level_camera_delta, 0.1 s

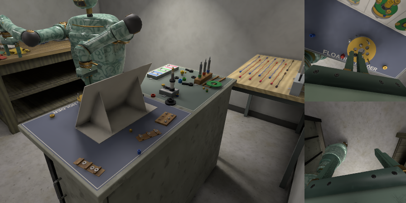R -954 354 1372, 0 100 0, -91 0 41, 110. L -355 453 1043, 0 100 0, -49 0 -87, 10. Base. Camera 578, 0 46 89, 100 0 0

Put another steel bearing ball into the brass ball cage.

R500500500 L499503500500500500490 B500500500
